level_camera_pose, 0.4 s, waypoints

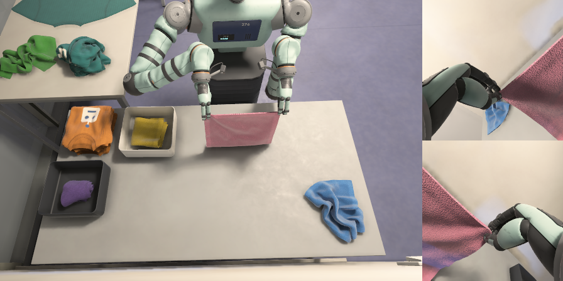R -39 784 465, 1 93 -38, 3 -38 -93, 0, tips 13 36 102, 18 48 105, 4 49 105. L 217 773 474, 1 93 -37, -3 37 93, 0, tips 14 -37 102, 18 -49 105, 3 -46 103. Base. Camera 1797, -3 91 42, 100 3 0
R490696366501593462503462407000t500500500i500500500m500500500 L554693368501593463497537593000t500500500i500500500m500500500 B500500500

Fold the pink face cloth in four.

Rt501510496i500492497m500497499 Lt500492497i499509497
